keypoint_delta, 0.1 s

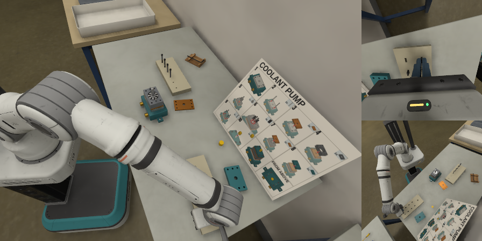R 120 658 78, 1 100 0, -96 1 -30, 3. Base. Camera 693, 5 83 56, 100 -5 0

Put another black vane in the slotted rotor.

R500488500496500499505500501 B500500500
